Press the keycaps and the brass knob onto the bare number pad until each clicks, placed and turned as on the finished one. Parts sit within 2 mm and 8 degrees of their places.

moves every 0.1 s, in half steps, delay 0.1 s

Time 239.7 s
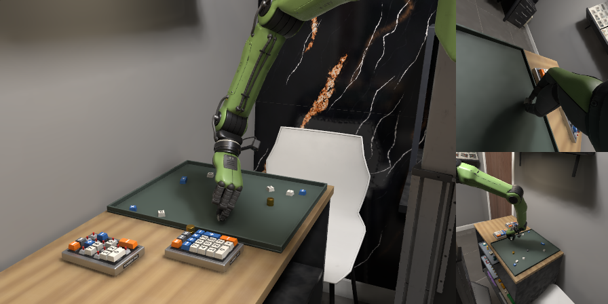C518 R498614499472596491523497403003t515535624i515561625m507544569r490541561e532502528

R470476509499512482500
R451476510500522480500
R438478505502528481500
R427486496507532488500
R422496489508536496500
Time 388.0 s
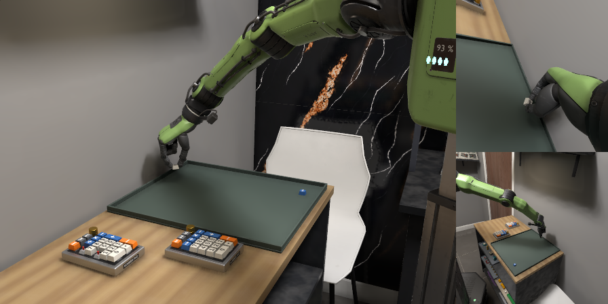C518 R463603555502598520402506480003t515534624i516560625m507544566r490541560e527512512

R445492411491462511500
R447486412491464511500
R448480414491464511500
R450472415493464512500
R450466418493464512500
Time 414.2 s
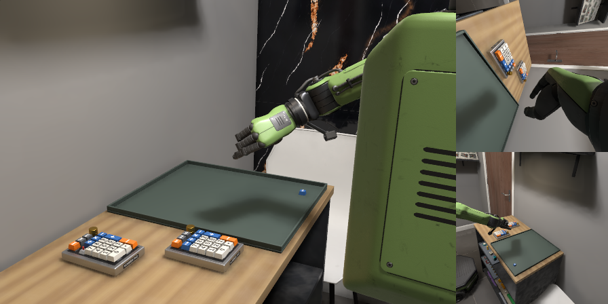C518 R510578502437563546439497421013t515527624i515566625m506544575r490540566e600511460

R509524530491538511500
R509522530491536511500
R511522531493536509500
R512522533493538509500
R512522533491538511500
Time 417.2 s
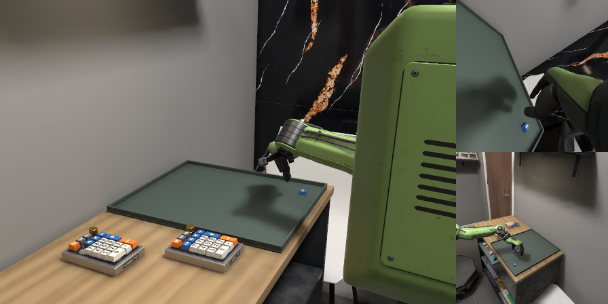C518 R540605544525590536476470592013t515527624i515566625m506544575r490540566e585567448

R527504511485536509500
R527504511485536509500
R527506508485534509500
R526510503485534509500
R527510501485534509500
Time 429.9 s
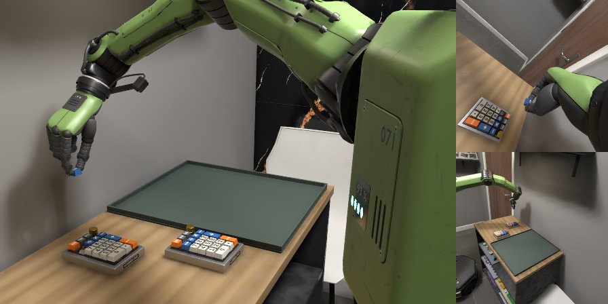C518 R428571458488599507453501412003t515535625i516560626m506544566r490542558e501493449

R500518500e502520501
R500532500e500532500
R500544500e500540500
R500554500e502546501
R500556500e502548501
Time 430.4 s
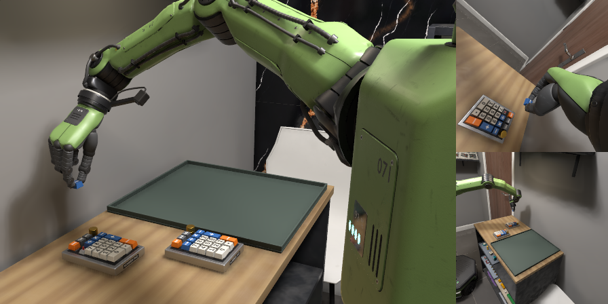C518 R429579458488599508453501412003t515535625i516560626m506544566r490542558e501499449

R500552500e500546500
R498546499e500544500
R498544499e500544500
R498542499e500544500
R499544502e500546500
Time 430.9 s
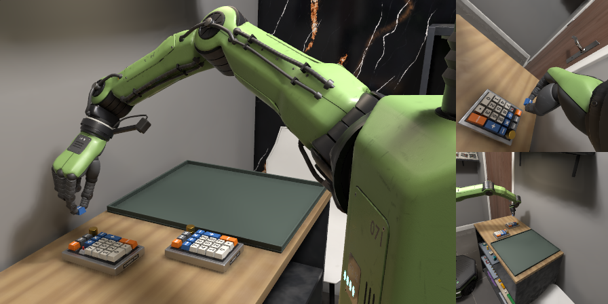C518 R429592458488599508453501412003t515535625i516560626m506544566r490542558e501512449

R499548502e500546500
R500548500e500546500
R498546499e500546500
R498542499e500544500
R500534500e500542500
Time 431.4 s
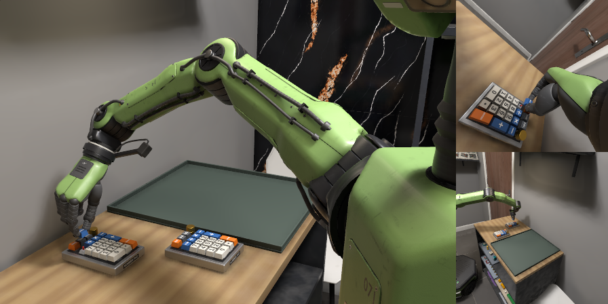C518 R429605458488599508453501412003t515535625i516560626m506544566r490542558e501525449

R500522500e500530500
Re500512500
hold
hold
hold
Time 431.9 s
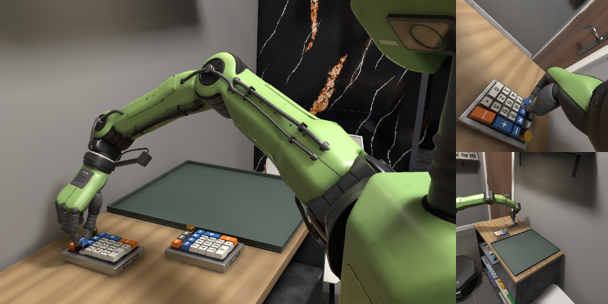C518 R428608458488599507453501412003t515535625i516560626m506544567r490542558e501530449

hold
R503504500499496504500
R504506501500494510500
R504506501498496509500
R503506500
R500504500500500500500
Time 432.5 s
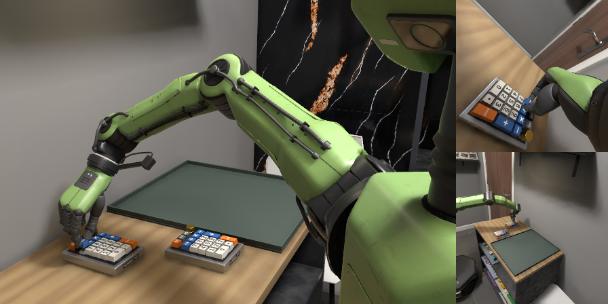C518 R429609458483598506455498411003t515535625i516560626m506544566r490542558e503531450

hold
hold
R498502499499500502500
hold
hold
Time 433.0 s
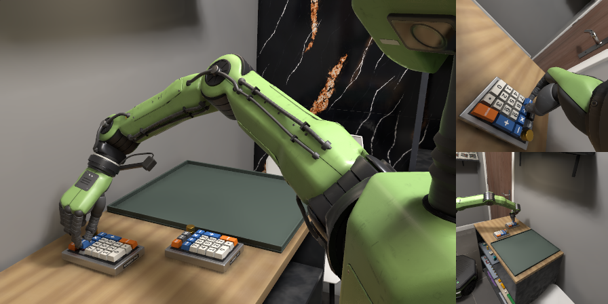C518 R429610458483598507455498411003t515535625i516560626m506544566r490542558e503532450

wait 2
R500502497t500504499i500496499
Rt500501500i500499500
R500502500t500499500i500502500
Rt500497500i500503500
Rt500496500i500504500
Rt500493500i499504500m500500502r500499502
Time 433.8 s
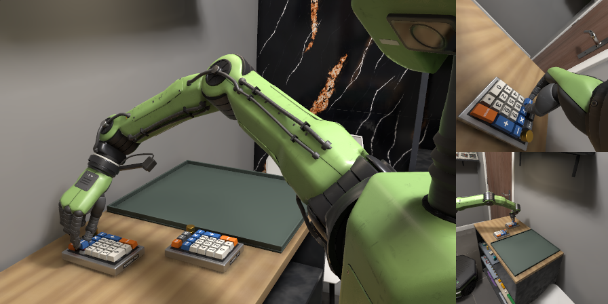C518 R429609458482598507455498411005t515534625i516563626m506544566r490542558e503532450

Rt500493500i500502500r500499504
R500502500m500500502r500499505
Rt500495499i500499499m500500502r500499505
Rt500496500m500500502
Rt500497500m500500502
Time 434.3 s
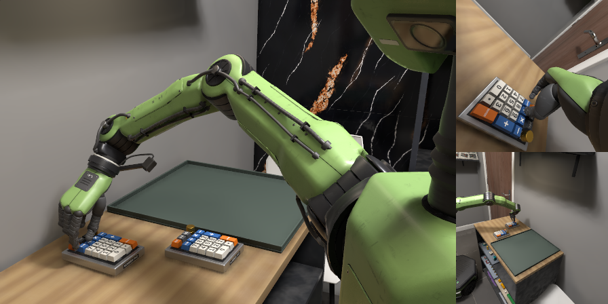C518 R429610458482598507455498411012t515528624i516565626m507544569r490541564e503532450

Rm500500502r500500501
R500498500m500500502
R500496500t501499500m500500502
R500494500t501501500m500500502
Rt500502500m500500502
Rt500503500
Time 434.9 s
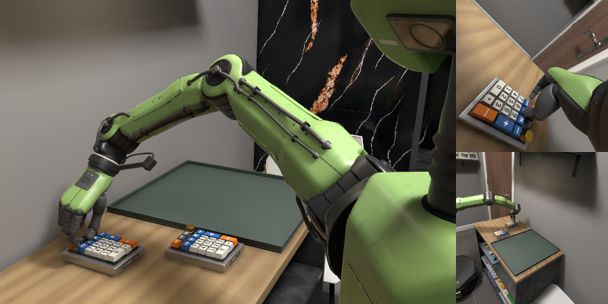C518 R429609458482598506455497411013t515527624i515565625m507544573r490540566e503532451

hold
hold
R499498507503500490500
R500494513508498481500
R499496514510494477500
R500498513510492480500
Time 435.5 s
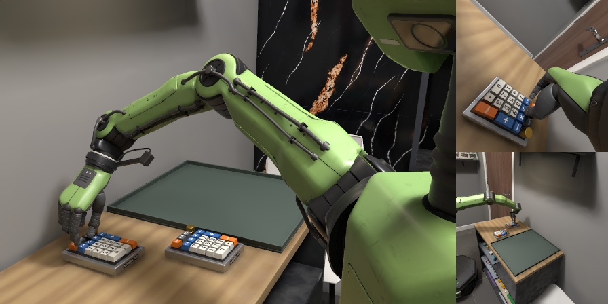C518 R429608460489599509456503410010t515529624i515565625m507544574r490540566e500531448

R501500511507494488500
hold
hold
hold
R498500499
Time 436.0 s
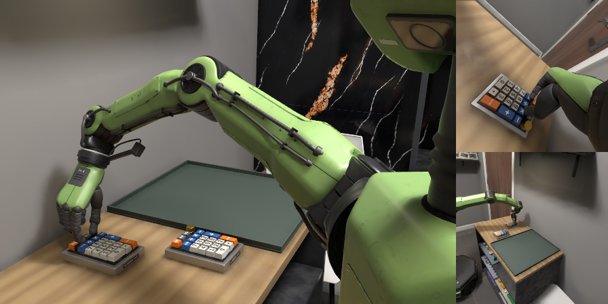C518 R430608462498599513460511409010t515529624i515565625m507544574r490540566e494531445

hold
R500504500
R500510500e502514501
R500518500e502520501
R500516500e500516500
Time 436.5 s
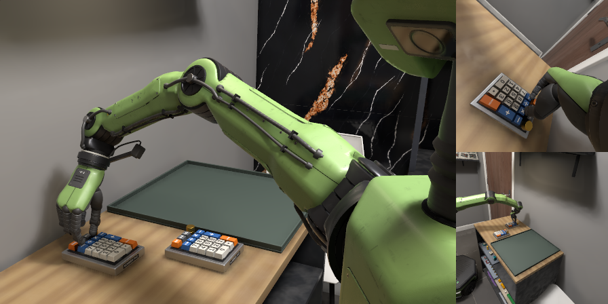C518 R430609462498599513460511409010t515529624i515564625m507544574r490540566e494532445

hold
R500512503i500502501
hold
Ri499503502
Rt499498501i499506502
R500508503t499495500i499510501
R500500503498500499500i499512501
R500492503t500496500i499512501
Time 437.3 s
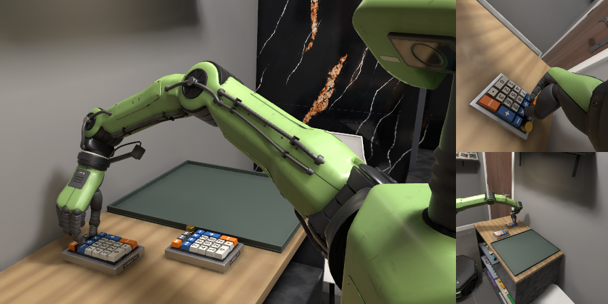C518 R430609462497599513460511409012t515527625i515563625m507544574r490540566e494534445

R500482500498500499500i499510501
R504472495495498496500i500501500
R512462491491496495500i500496500
R519452492487496494500
R525444491485494493500
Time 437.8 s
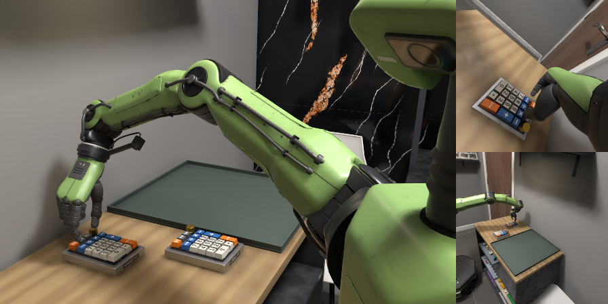C518 R431604461499600509461508408021t515523625i515574626m507544574r490540566e494533444

R526448490485494493500i500498499
R521460493489496494500
R514476496494498495500
R507490498497500498500
hold
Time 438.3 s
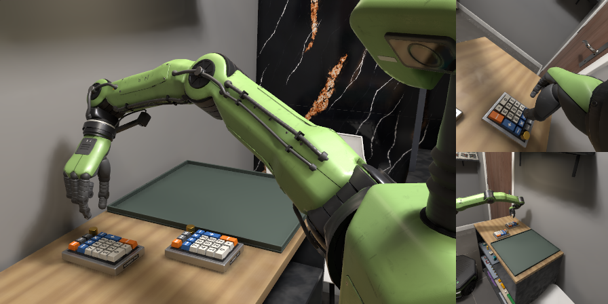C518 R436592459504600498465500406019t515523625i515570625m507544574r490540566e497530445

hold
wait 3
R498502499
hold
hold
hold
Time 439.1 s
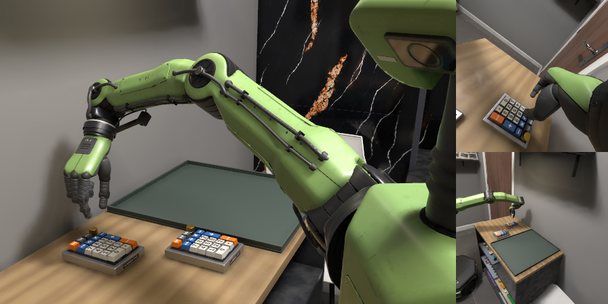C518 R436593459504600498465500406019t515523625i515570625m507544574r490540566e497530445

R501494498
R501482498e500484500
R500468500e500468500
R500454500e500458500
R501448498e500456500
R501450498e500454500
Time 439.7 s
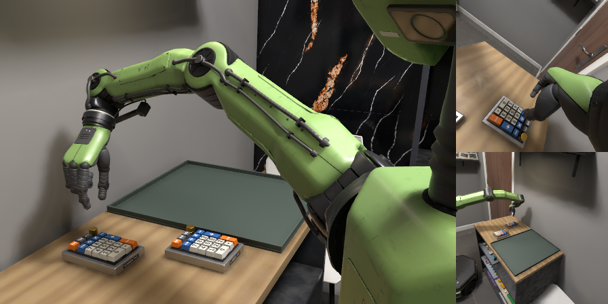C518 R436586459504600498465499406019t515523625i515570625m507544574r490540566e497525445

R500454500e500456500
R500456500e500458500
R501458498e500458500
R501456498e500456500
R501458498e500456500
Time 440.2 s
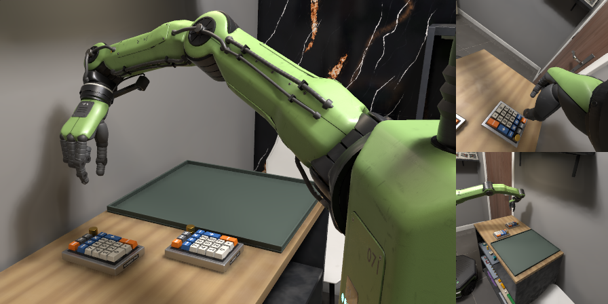C518 R436574459505600497465499406019t515523625i515570625m507544574r490540566e497513445

R500466500e499460502
R500482500e499474502
hold
hold
hold
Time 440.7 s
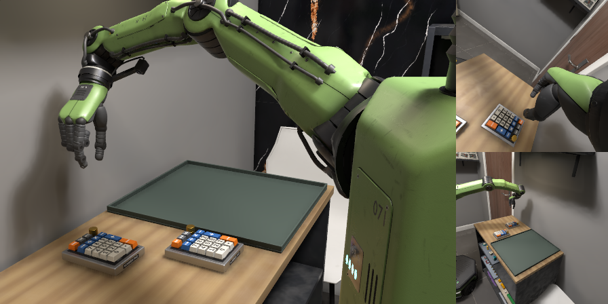C518 R436567459504600498465500406019t515523625i515570625m507544574r490540566e497504445

hold
R501502498t500501500
R504520498500496503500t500506500i500496500
R508544499499492504500
R514570498499488507500i500496500
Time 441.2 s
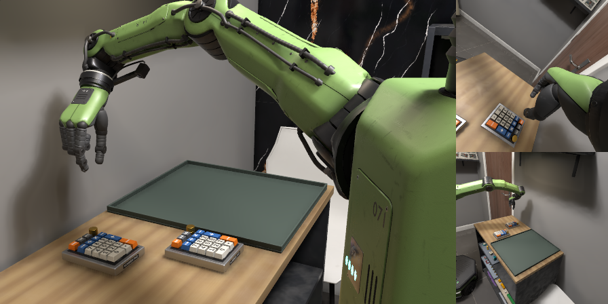C518 R437570459503600498467499406015t515526625i515568625m507544574r490540566e497505445

R520586498500486510500t501504499i501497499
R524592496501486511500t501506499i501495499m500500497r500500497
R525592494503484512500t500501500i500499500m499500500r500500501
R529590492503484512500t500503499i500496500m500500499r500500499
R530586491503486512500t499496501i499501501m500500502r500500502
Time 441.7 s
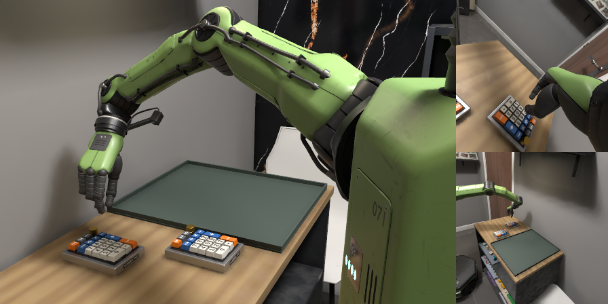C518 R442593458494600498480497402007t515532624i516564625m506544572r490540565e500512449

R527570491503490510500
R521550493502492507500
R511532496503496505500t500499500i500501500
R504518498503498502500
R500508500
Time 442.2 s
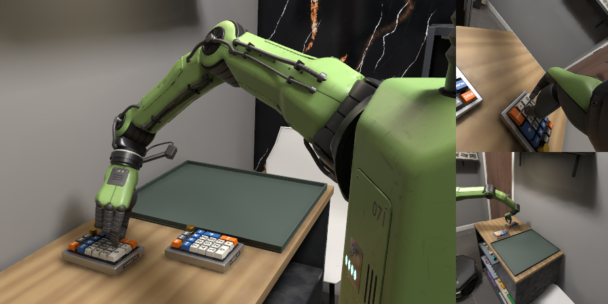C518 R447608456487599500487498401010t515529625i515564625m507544574r490540566e503518452

R500502500
hold
hold
R496498499506502487500
R491498498510502475500
R488500496513500470500
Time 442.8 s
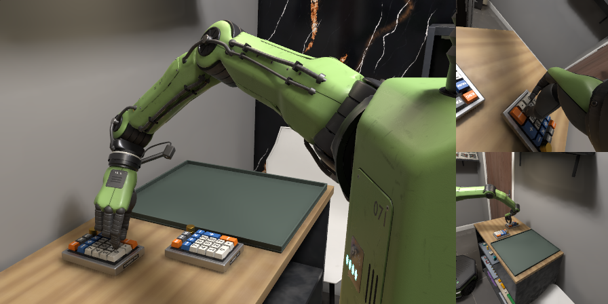C518 R447608456494600503487502401010t515529624i515564625m507544574r490540566e501517451

R491502495512498471500
R497502498508498483500
hold
R502498501501500498500
R500498500
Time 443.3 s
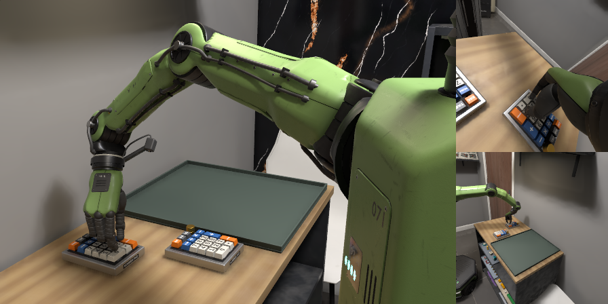C518 R447609456509599510489511401010t515529624i515564625m507544574r490540566e490518445

hold
hold
hold
R500502500
R500510500e502512501
R500518500e502518501
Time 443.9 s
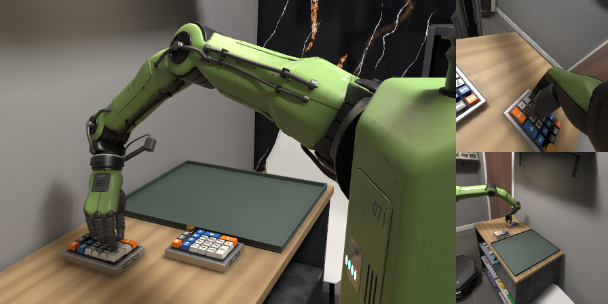C518 R446609456510599510489512401010t515529624i515564625m507544574r490540566e490518444

R500516500e502516501
R500512503500500500500
Ri499503501
hold
Ri499504501
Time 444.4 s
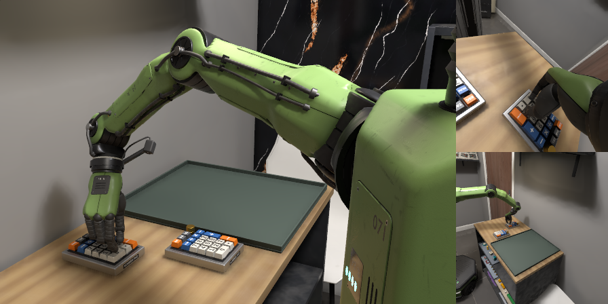C518 R446610456510599510489511401009t515529624i515563625m507544574r490540566e490520444

Rt500499500i499505501
R500506503500500500500t500494500i499511501
R500500503498500499500i499512502
R500490503497500498500t500496500i499513502
R500482500497500498500i499511501
R502472497494500498500i500502500
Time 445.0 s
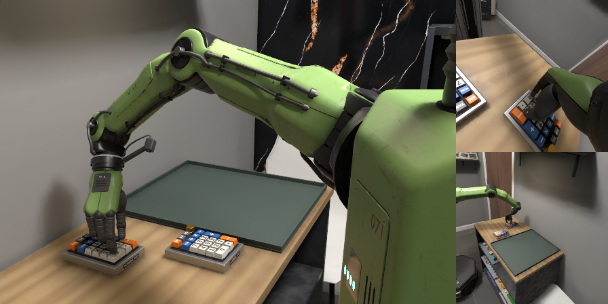C518 R447608456511599508489509401021t515524624i515574626m507544574r490540566e490520445

R509462495488500496500i500496499
R519454492483498492500i500494499
R526446490480498490500i500495499
R525448491480498490500
R522458494483500492500
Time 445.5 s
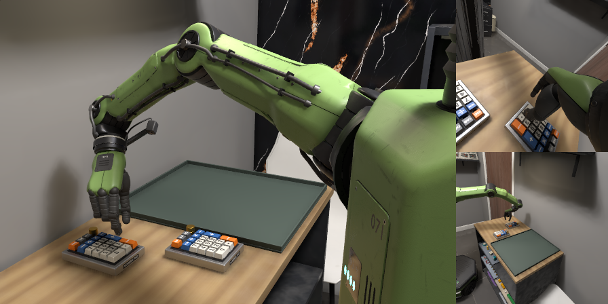C518 R451597454517598495490496401019t515524624i515571625m507544574r490540566e493518446

R515476497489500494500
R507490498
hold
hold
hold
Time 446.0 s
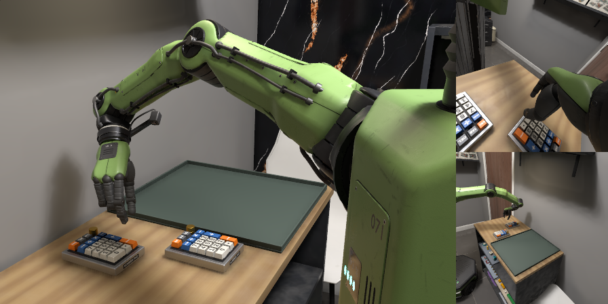C518 R453592453520597489490491401019t515524624i515570625m507544574r490540566e495517447

hold
hold
hold
hold
hold
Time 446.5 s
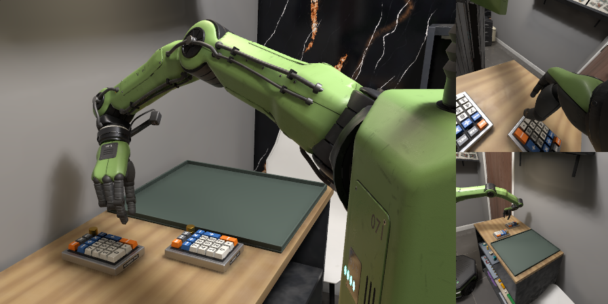C518 R453592453520597489490491401019t515524624i515570625m507544574r490540566e495517447

done
